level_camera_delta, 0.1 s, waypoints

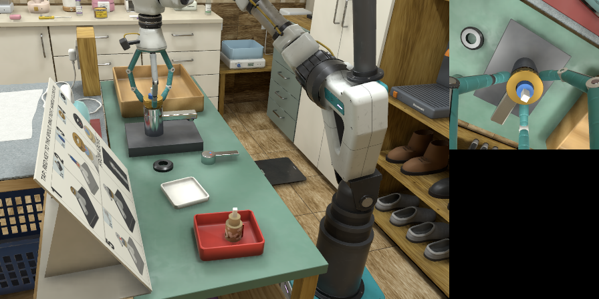R -179 449 1083, 0 100 0, -27 0 96, 49, tips 0 -30 198, 27 16 198, -27 15 198. Base. Camera 585, 2 48 88, 100 -5 0

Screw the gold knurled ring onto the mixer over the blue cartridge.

R499500501500499500487t500500500i501500500m501501500 B500501500
